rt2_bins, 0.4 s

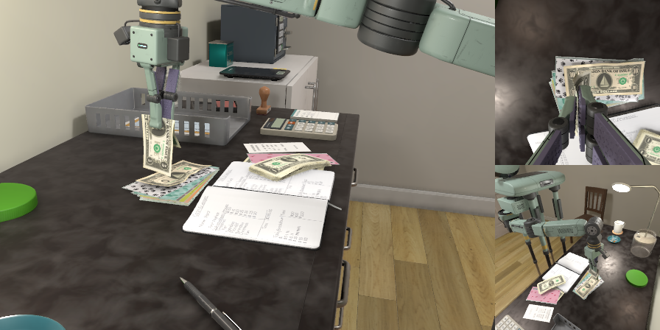R 186 707 128, 1 4 -100, 98 -19 0, 2. Camera -564 326 336, 91 27 -33, 30 -95 3

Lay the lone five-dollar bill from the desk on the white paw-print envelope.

0 132 128 124 128 128 137 245
